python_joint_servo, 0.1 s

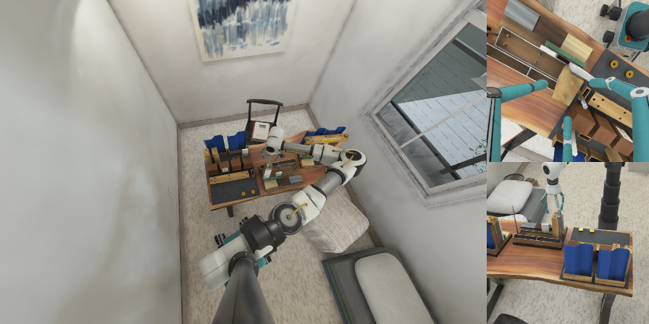R joints 91 88 -109 125 82 -77 -35, 383 -452 997, -4 2 -100, 30 95 1, 80, tips 0 -45 199, 42 24 200, -40 22 199. Torso joints 507. Base. Camera 27 -44 2012, 39 -22 -89, -50 -86 -1
arm.servo_j([1.597, 1.537, -1.903, 2.177, 1.433, -1.339, -0.611])
arm.gripper.move(0.080)
arm.move_thumb(0.000, -0.045, 0.199)
arm.move_index(0.042, 0.024, 0.200)
arm.move_middle(-0.040, 0.022, 0.199)
torso.move(0.507)
base.move(0.000, 0.000, 0.000)

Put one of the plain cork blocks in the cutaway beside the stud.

arm.servo_j([1.590, 1.423, -1.884, 2.114, 1.451, -1.333, -0.562])
arm.gripper.move(0.079)
arm.move_thumb(0.000, -0.046, 0.199)
arm.move_index(0.040, 0.023, 0.199)
arm.move_middle(-0.040, 0.023, 0.199)
